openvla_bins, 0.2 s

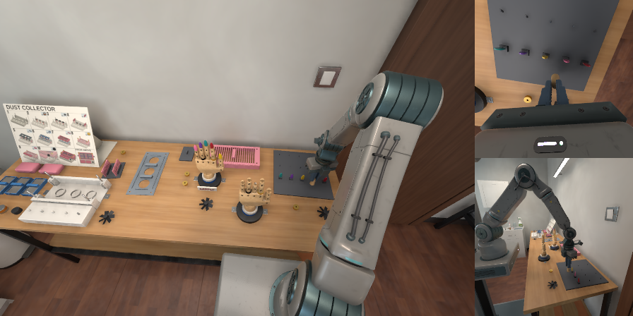R 336 88 849, 0 66 75, 99 -11 9, 9. Base. Camera 785, 0 -66 -75

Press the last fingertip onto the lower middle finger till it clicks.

112 116 105 128 147 149 0 128 128 128
